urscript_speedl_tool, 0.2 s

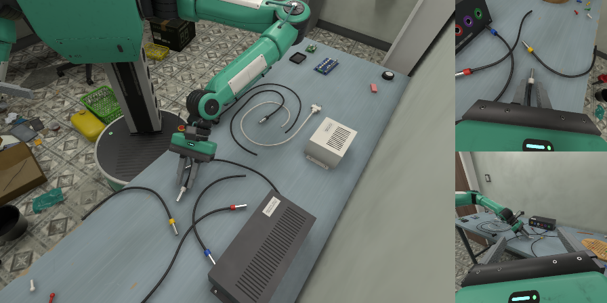R -438 358 370, 98 7 -18, -16 -20 -97, 110. L -93 576 332, -23 72 -66, -94 0 33, 22. Camera 602, 3 80 60, 100 -3 0

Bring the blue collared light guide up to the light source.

speedl(in_tool([0.000, 0.000, 0.000, 0.00, 0.00, 0.00]), a=5) # right
rq_move(0) # right
speedl(in_tool([0.045, -0.012, -0.024, 0.00, 0.00, 0.00]), a=5) # left
rq_move(204) # left
